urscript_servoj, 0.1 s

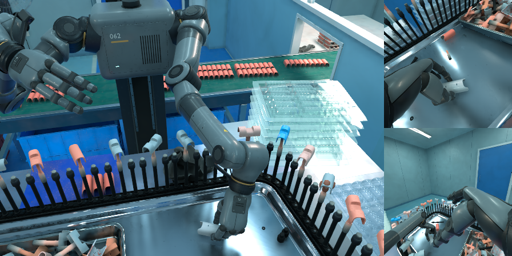R joints 48 49 -3 108 84 -68 39, 610 -131 422, 4 75 -66, 90 26 35, 96, tips 17 -13 122, 29 106 124, 6 107 125, -18 107 121. L joints 77 -12 75 42 -35 -74 -22, 722 135 32, -27 -23 -94, -95 23 21, 12, tips 16 -27 123, 25 -66 125, 6 -45 64, -13 -42 57. Torso joints 598. Camera 1193 -29 743, -78 16 -61, 21 98 0
servoj([0.8297, 0.8616, -0.0513, 1.8881, 1.4712, -1.1932, 0.6741]) # right
rq_move(0) # right
set_thumb([0.017, -0.013, 0.122]) # right
set_index([0.029, 0.106, 0.124]) # right
set_middle([0.006, 0.107, 0.125]) # right
set_ring([-0.018, 0.107, 0.121]) # right
servoj([1.3403, -0.2131, 1.3135, 0.7284, -0.6161, -1.2864, -0.3767]) # left
rq_move(222) # left
set_thumb([0.016, -0.027, 0.123]) # left
set_index([0.025, -0.066, 0.125]) # left
set_middle([0.006, -0.045, 0.064]) # left
set_ring([-0.013, -0.042, 0.057]) # left
set_torso([0.598])

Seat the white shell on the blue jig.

servoj([0.8348, 0.8626, -0.0536, 1.8835, 1.4695, -1.1947, 0.6759]) # right
servoj([1.3408, -0.2120, 1.3133, 0.7289, -0.6160, -1.2877, -0.3774]) # left
rq_move(255) # left
set_thumb([0.018, -0.034, 0.122]) # left
set_index([0.025, -0.058, 0.123]) # left
set_ring([-0.013, -0.041, 0.057]) # left
